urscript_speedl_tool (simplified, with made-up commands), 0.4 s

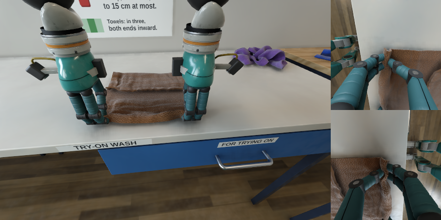R 58 213 241, 0 100 0, 8 0 -100, 1, tips 0 -12 146, 12 6 149, -12 6 148. L -154 214 231, 0 100 1, -6 -1 100, 2, tips 0 12 146, 12 -7 148, -12 -7 148. Base. Head -6 40. Camera 1053, 0 64 77, 100 0 0

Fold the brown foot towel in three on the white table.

right: speedl(in_tool([0.000, -0.001, -0.002, 0.00, 0.00, 0.00]), a=5)
right: rq_move(255)
right: set_thumb([0.000, 0.064, -0.034])
right: set_index([0.000, -0.044, -0.027])
right: set_middle([0.000, -0.037, -0.026])
left: speedl(in_tool([0.000, -0.001, -0.001, 0.00, 0.00, 0.00]), a=5)
left: rq_move(255)
left: set_thumb([0.000, -0.055, -0.030])
left: set_index([0.000, 0.035, -0.023])
left: set_middle([0.000, 0.042, -0.022])
set_base([0.000, 0.000, 0.000])
set_head([0.00, 0.00])
